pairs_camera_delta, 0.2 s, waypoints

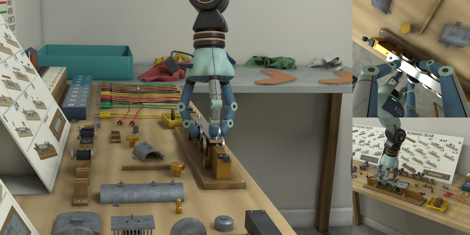R 63 21 942, 1 100 0, -13 1 99, 45, tips 0 -34 146, 24 14 147, -26 14 147. Base. Camera 304, 3 -97 -23

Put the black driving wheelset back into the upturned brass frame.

position x=-1 y=+4 z=+2 rotation rx=-2.4 ry=+0.0 rz=-0.4 grip=-15 thumb thumb_x=+0 thumb_y=+0 thumb_z=+0 index index_x=-9 index_y=-1 index_z=-3 middle middle_x=+9 middle_y=-1 middle_z=-3
